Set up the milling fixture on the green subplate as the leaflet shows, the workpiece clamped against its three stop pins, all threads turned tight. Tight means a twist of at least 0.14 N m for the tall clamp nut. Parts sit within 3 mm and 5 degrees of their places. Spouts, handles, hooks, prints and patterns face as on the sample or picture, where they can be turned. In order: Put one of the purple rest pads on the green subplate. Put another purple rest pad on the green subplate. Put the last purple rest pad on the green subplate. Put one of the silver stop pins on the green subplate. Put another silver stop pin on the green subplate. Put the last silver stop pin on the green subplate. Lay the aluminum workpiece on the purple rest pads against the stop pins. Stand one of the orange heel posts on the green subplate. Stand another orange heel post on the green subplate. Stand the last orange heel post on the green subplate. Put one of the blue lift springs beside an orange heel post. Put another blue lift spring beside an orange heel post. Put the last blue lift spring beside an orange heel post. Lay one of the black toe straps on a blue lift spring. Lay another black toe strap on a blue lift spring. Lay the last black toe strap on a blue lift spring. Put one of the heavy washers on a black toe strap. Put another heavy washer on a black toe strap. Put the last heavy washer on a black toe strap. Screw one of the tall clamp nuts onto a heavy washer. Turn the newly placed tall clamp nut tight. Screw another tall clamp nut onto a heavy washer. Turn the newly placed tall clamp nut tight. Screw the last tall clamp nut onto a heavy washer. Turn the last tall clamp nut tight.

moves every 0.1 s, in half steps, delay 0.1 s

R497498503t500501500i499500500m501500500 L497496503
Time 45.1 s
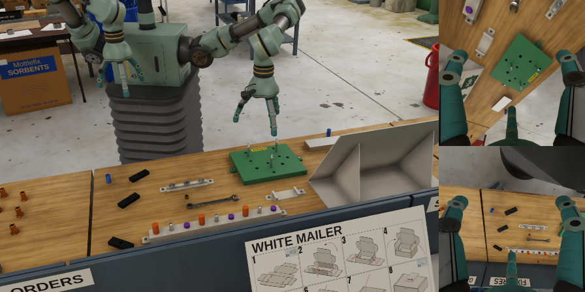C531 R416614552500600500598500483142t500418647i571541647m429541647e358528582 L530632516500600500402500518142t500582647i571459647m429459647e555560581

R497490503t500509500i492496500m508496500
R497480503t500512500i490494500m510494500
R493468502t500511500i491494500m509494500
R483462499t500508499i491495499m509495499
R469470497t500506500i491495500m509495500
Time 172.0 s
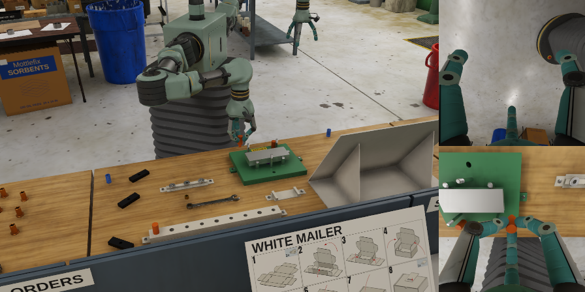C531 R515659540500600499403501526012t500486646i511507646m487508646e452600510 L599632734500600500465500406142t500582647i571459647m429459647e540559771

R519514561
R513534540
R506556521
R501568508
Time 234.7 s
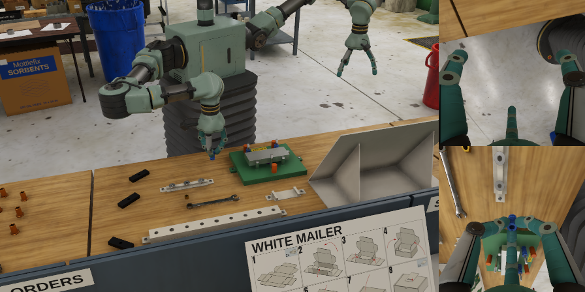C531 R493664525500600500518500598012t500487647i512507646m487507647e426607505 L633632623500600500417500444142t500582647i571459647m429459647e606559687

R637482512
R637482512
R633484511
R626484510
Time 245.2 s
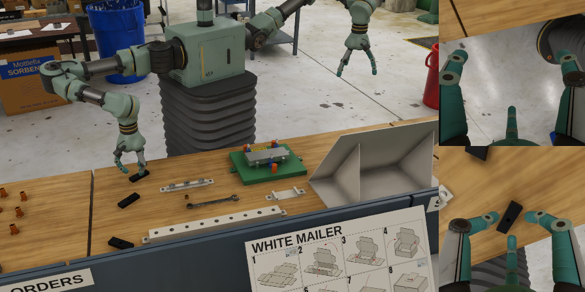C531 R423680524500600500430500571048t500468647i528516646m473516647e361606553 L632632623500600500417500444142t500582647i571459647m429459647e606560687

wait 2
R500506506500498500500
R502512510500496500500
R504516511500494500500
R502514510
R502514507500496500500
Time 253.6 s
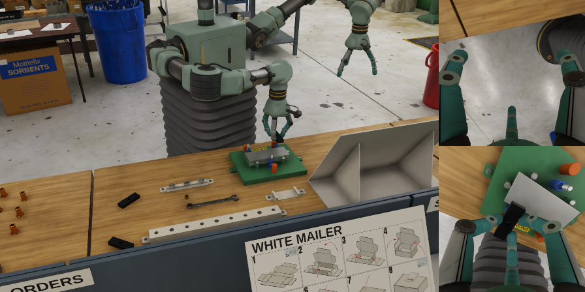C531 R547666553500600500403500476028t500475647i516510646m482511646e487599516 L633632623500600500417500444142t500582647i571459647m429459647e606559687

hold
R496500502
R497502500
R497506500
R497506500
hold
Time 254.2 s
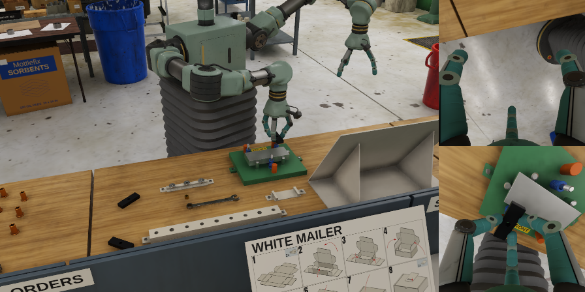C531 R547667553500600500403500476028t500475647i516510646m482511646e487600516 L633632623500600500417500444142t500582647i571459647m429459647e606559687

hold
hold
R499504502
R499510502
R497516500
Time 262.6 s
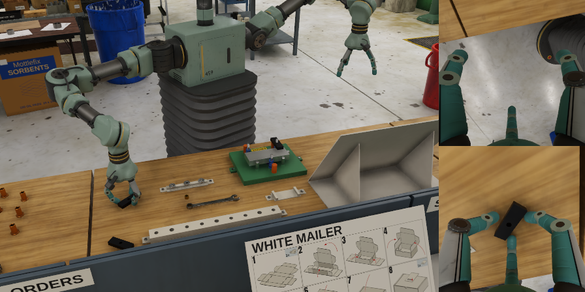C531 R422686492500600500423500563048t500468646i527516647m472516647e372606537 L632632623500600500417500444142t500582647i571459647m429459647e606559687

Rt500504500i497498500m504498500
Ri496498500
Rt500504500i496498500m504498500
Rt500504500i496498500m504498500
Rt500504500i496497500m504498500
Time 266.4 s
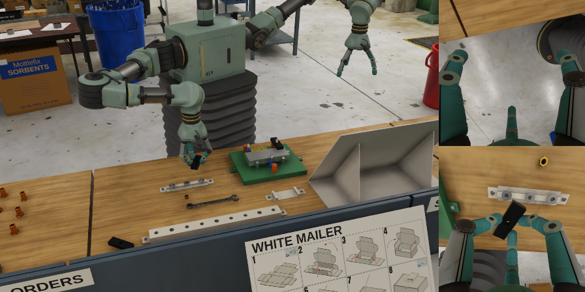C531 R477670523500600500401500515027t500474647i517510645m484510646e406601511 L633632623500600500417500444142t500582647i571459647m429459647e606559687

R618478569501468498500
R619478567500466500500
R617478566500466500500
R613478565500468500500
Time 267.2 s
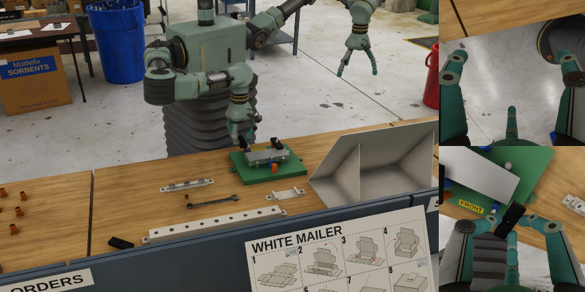C531 R515664544500600500402500479027t500474647i517510645m484510646e455597505 L633632623500600500417500444142t500582647i571459647m429459647e606559687

R525500516501492498500
R513508509
R505514504
R502512501
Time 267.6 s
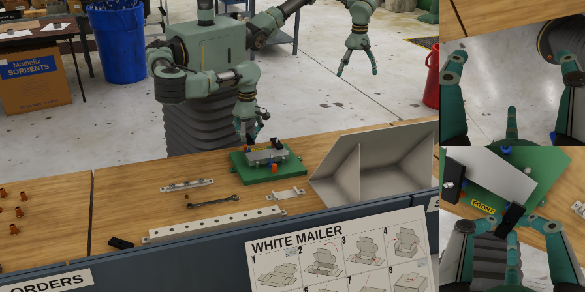C531 R520665547500600500403500475027t500474647i517510645m484510646e463597506 L633632623500600500417500444142t500582647i571459647m429459647e606559687

hold
hold
R496498502
hold
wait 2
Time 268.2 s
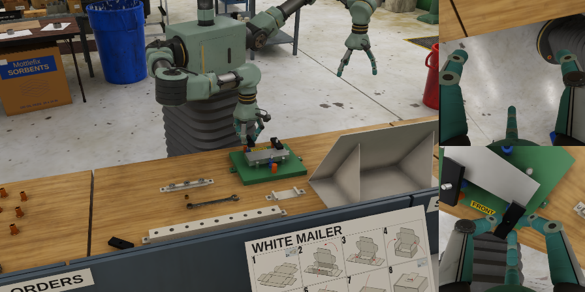C531 R521666547500600500403500475027t500474647i517510645m484510646e463599507 L633632623500600500417500444142t500582647i571459647m429459647e606559687

hold
R496496499
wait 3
R497502500
R497504500500498500500
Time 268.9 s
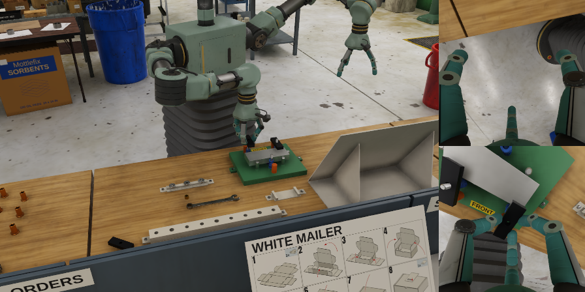C531 R520666546500600500403500475027t500474647i517510645m484510646e463599506 L633632623500600500417500444142t500582647i571459647m429459647e606559687

R496508502
R496508502
hold
hold
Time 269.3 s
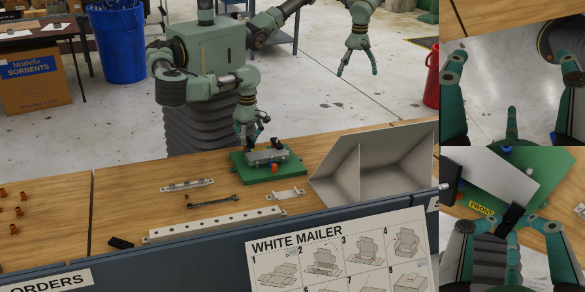C531 R520668546500600500403500474027t500474647i517510645m484510646e463599506 L633632623500600500417500444142t500582647i571459647m429459647e606559687

hold
hold
R497504500
R497510500
R497516500
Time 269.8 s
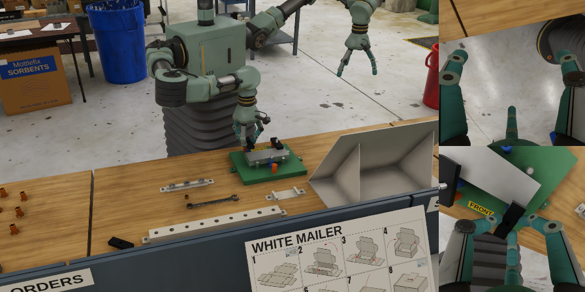C531 R520668547500600500403500474027t500474647i517510645m484510646e463600506 L633632623500600500417500444142t500582647i571459647m429459647e606559687

R499518502
R499518502
R497516500
R497510500
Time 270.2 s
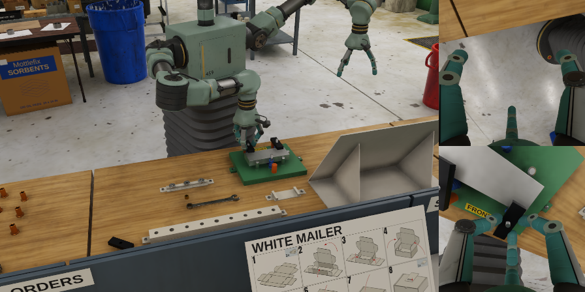C531 R520672547500600500403500474027t500474647i517510645m484510646e463602506 L633632623500600500417500444142t500582647i571459647m429459647e606559687

hold
hold
hold
R497498500t500506498i500497500m500496500
Rt500502499i500499500m500499500
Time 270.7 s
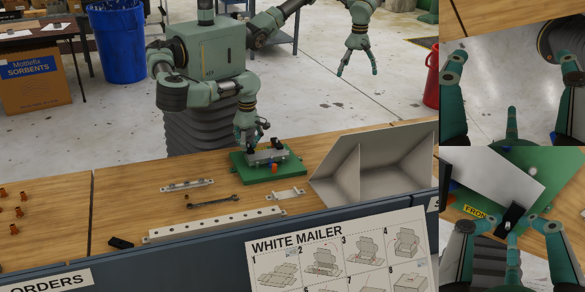C531 R520673546500600500403500474027t500474647i517510645m484510646e463603506 L633632623500600500417500444142t500582647i571459647m429459647e606559687

Rt500499500i501500500m499500500
Rt500498500i502501500m498501500
Rt500497500i504501500m497502500
Rt500496500i504502500m496502500
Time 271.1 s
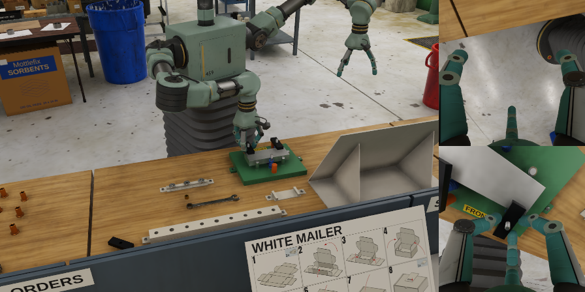C531 R520673546500600500403500474029t500472647i517511646m484511646e463603506 L633632623500600500417500444142t500582647i571459647m429459647e606559687

Rt500494499i508504500m491505500
Rt500497500i507504501m491504501
Ri506503501
Rt500501500
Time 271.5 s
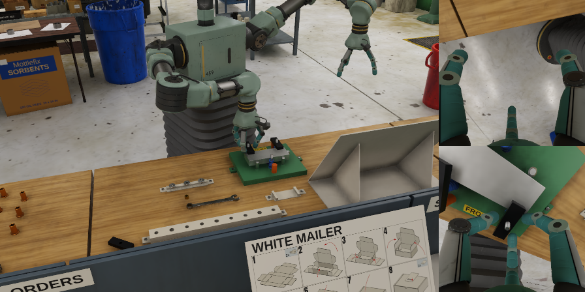C531 R520673546500600500403500474041t500468647i523513646m478514646e463603506 L633632623500600500417500444142t500582647i571459647m429459647e606559687

hold
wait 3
R496496502
R496484502
R497468500
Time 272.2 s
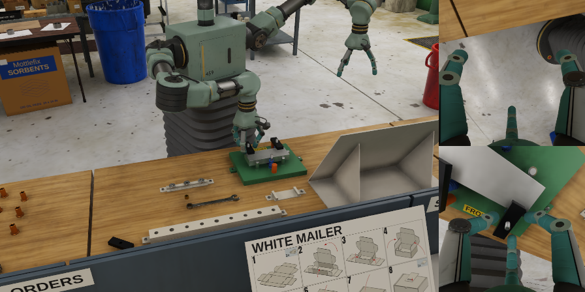C531 R520673546500600500403500474047t500468647i527516647m473516647e463603506 L633632623500600500417500444142t500582647i571459647m429459647e606559687

R494454495498502499500
R488450490500504500500
R475460476500512500500
R465474465500520500500
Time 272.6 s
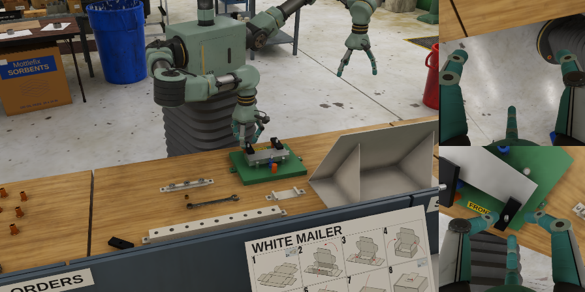C531 R519666545500600500403500475047t500468647i527516647m473516647e462599506 L633632623500600500417500444142t500582647i571459647m429459647e606559687

R452490451500530500500
R443498441500538500500
R435504434500544500500
R432506432500546500500
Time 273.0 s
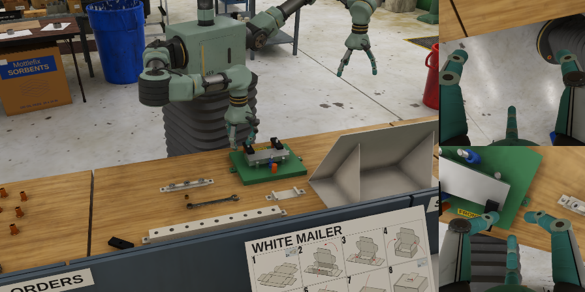C531 R512665537500600500400500493047t500468647i527516647m473516647e452598505 L633632623500600500417500444142t500582647i571459647m429459647e606559687

R432506429500546500500
R430506428499546502500
R430506428499546502500
R430506428499548502500
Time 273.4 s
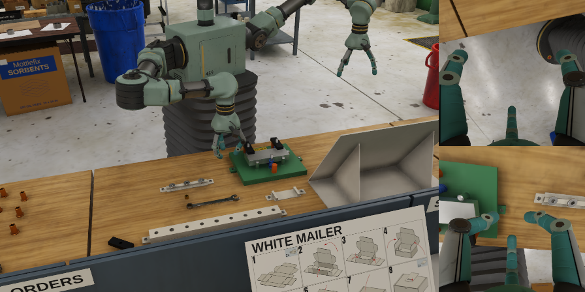C531 R501666525500600500402500520047t500468647i527516647m473516647e435600504 L633632623500600500417500444142t500582647i571459647m429459647e606559687

R432506426500548500500
R430506428500548500500
R430506428500546500500
R430506428500546500500
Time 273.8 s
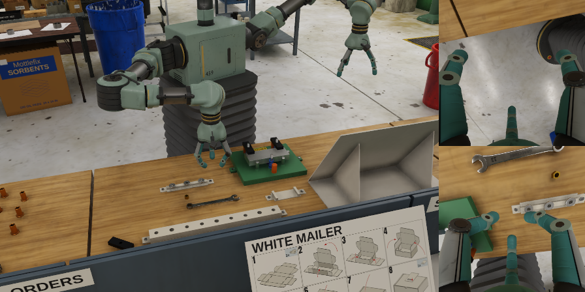C531 R490667512500600500411500546047t500468647i527516647m473516647e421601506 L633632623500600500417500444142t500582647i571459647m429459647e606559687

R430506428499546502500
R432506429497548500500
R432506429497548500500
R432506429500548500500
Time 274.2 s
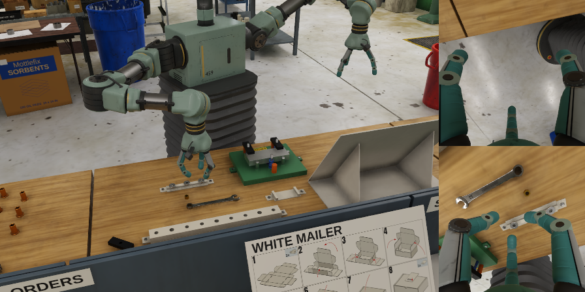C531 R478669500500600500427500568047t500468647i527516647m473516647e410602510 L633632623500600500417500444142t500582647i571459647m429459647e606559687

R430506428500546500500
R432506429500546500500
R432506429500546500500
R433506427500548500500
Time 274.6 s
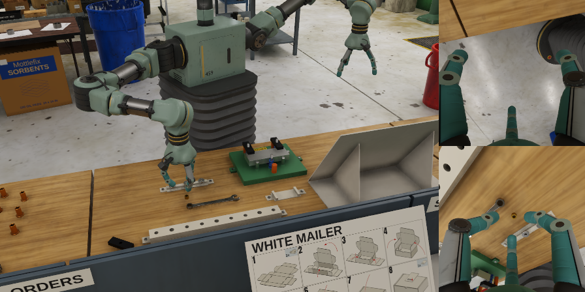C531 R467670488500600500448500586047t500468647i527516647m473516647e402604513 L633632623500600500417500444142t500582647i571459647m429459647e606559687

R433506427499548502500e484500507
R433506427497548500500e488500505
R432506429497546500500e493498502
R432506429499546502500
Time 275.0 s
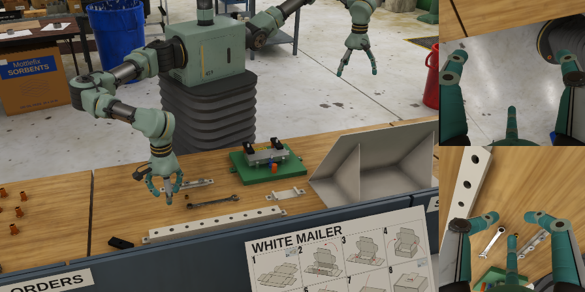C531 R457671477500600501471500596047t500468647i527516647m473516647e398604515 L633632623500600500417500444142t500582647i571459647m429459647e606559687

R432504429500546500500
R433504427500546500500
R433504427498548499500
R433506430499548502500
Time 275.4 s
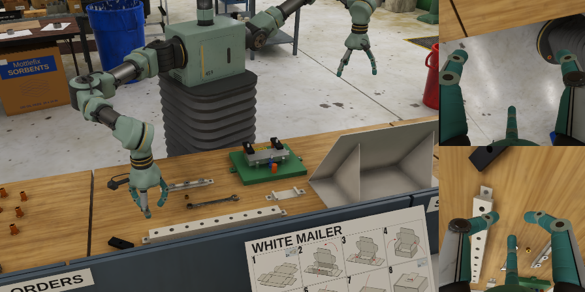C531 R446673464500600501498499600047t500468647i527516647m473516647e398605515 L633632623500600500417500444142t500582647i571459647m429459647e606559687

R435506431499546502500
R438506434499544502500
R446504443499538502500
R455504454499530502500
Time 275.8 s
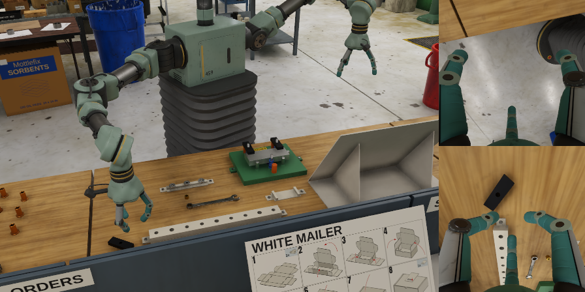C531 R434674450500600501528499596047t500468647i527516647m473516647e402606513 L632632623500600500417500444142t500582647i571459647m429459647e606559687

R468510467499522502500
R477516478497514500500
R485524487498508499500
R491526495
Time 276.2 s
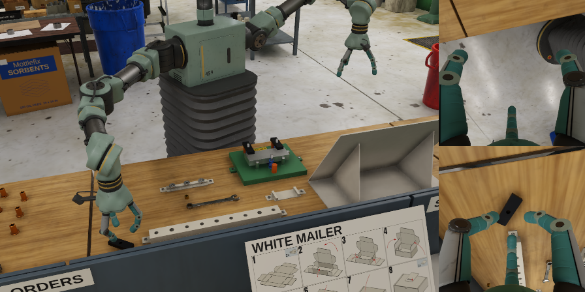C531 R428677444500600500540500592047t500468647i527516647m473516647e406608511 L633632623500600500417500444142t500582647i571459647m429459647e606559687

R497520500
hold
R500500503
hold
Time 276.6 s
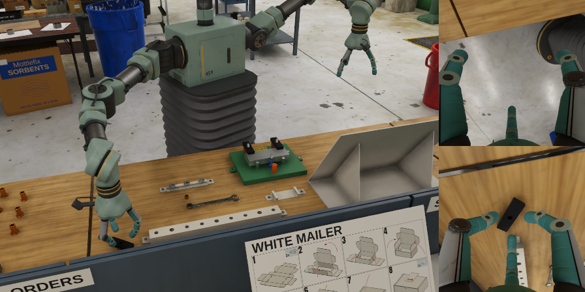C531 R428680444501600500541500591047t500468647i527516647m473516647e408610511 L632632623500600500417500444142t500582647i571459647m429459647e606559687

hold
hold
hold
R500496503
R502496504
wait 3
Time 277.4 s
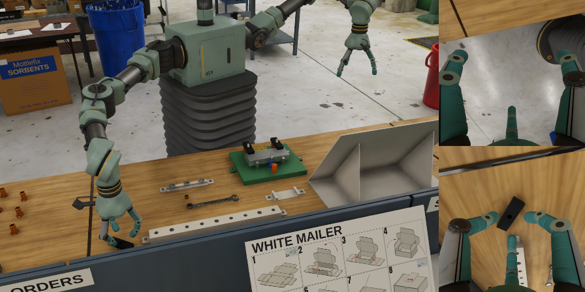C531 R428680444501600500540500591047t500468647i527516647m473516647e408610511 L632632623500600500417500444142t500582647i571459647m429459647e606559687

R499510504
R499520504
R499526504
R499522502
R500520503
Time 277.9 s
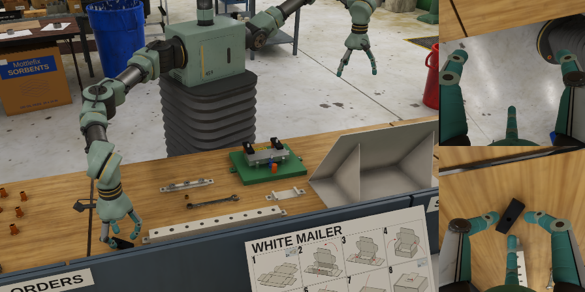C531 R428683444500600500541500591047t500468647i527516647m473516647e408611511 L632632623500600500417500444142t500582647i571459647m429459647e606559687

R500516503
R500510503
hold
hold
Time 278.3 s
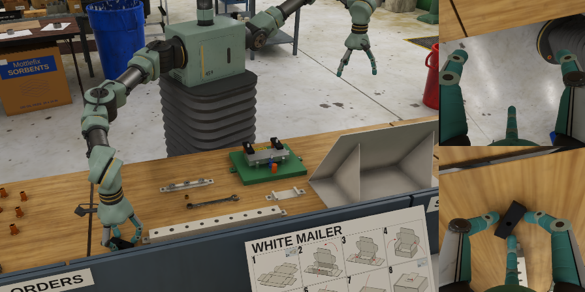C531 R428686444501600500541500591047t500468647i527516647m473516647e408613511 L632632623500600500417500444142t500582647i571459647m429459647e606559687

hold
Rt500505500i496498500m504498500
Rm505497500
Rt500505500i496497500
Rt500505500i496497500m505497500
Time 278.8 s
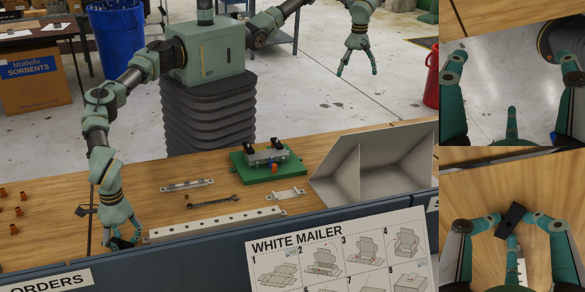C531 R428686444501600500541500591040t500472647i524514647m476514647e409613511 L632632623500600500417500444142t500582647i571459647m429459647e606559687

Rt500505500i496497500m505497500
Rt500505500i495497500m505497500
Rt500500499i495497500m500499500
Rt500500499i495497499
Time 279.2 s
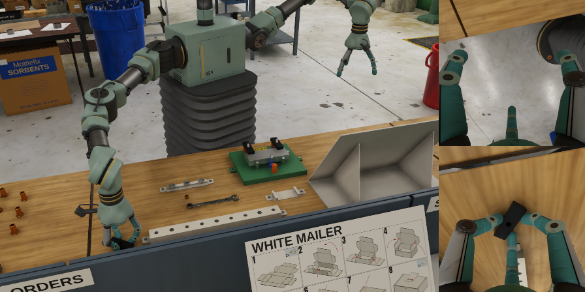C531 R428686444501600500541500591032t500475647i521512647m480512648e409613511 L632632623500600500417500444142t500582647i571459647m429459647e606559687

Rt500505498i497497498m505496498
Rt500510497i495496497m509494496
Rm509494496
Rm506495497
